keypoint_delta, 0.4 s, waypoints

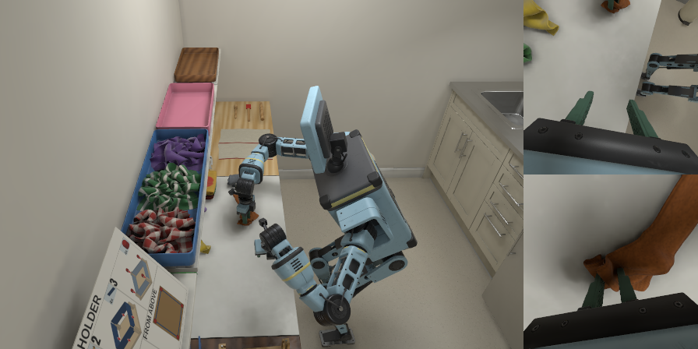R -53 1331 1329, 2 100 0, 38 0 93, 24. L 43 1157 971, -5 91 42, 99 0 13, 60. Base. Camera 1348, 1 62 78, 100 -2 0

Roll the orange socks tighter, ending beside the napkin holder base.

R499503501504500503500500493 L500500500 B500500500
